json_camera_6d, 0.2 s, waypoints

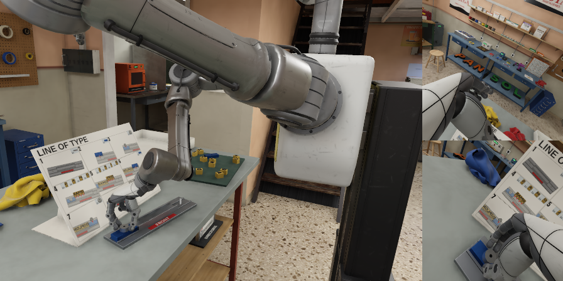R -257 251 900, -4 96 28, -96 -12 27, 30, tips 15 28 134, 25 73 135, 7 74 135, -11 44 70. L -268 -280 775, -21 32 93, 95 -15 26, 104, tips 9 10 133, 25 -112 135, 6 -113 135, -11 -113 131. Base. Camera 542, 4 -96 -27
{"right": {"position": [-0.257, 0.251, 0.900], "rotation": [-0.287, 0.258, -0.922, -0.957, -0.118, 0.265], "gripper": 0.030, "thumb": [0.015, 0.028, 0.134], "index": [0.025, 0.073, 0.135], "middle": [0.007, 0.074, 0.135], "ring": [-0.011, 0.044, 0.070]}, "left": {"position": [-0.268, -0.280, 0.775], "rotation": [-0.220, -0.937, 0.272, 0.953, -0.147, 0.263], "gripper": 0.104, "thumb": [0.009, 0.010, 0.133], "index": [0.025, -0.112, 0.135], "middle": [0.006, -0.113, 0.135], "ring": [-0.011, -0.113, 0.131]}, "base": [0.000, 0.000, 0.000]}

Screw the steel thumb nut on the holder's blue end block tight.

{"right": {"position": [-0.257, 0.252, 0.901], "rotation": [0.049, 0.273, -0.961, -0.998, -0.024, -0.058], "gripper": 0.030, "thumb": [0.015, 0.028, 0.134], "index": [0.025, 0.073, 0.135], "middle": [0.007, 0.074, 0.135], "ring": [-0.011, 0.044, 0.071]}, "left": {"position": [-0.268, -0.280, 0.776], "rotation": [-0.220, -0.937, 0.272, 0.953, -0.147, 0.264], "gripper": 0.104, "thumb": [0.009, 0.010, 0.133], "index": [0.025, -0.112, 0.135], "middle": [0.006, -0.113, 0.135], "ring": [-0.011, -0.113, 0.131]}, "base": [0.000, 0.000, 0.000]}
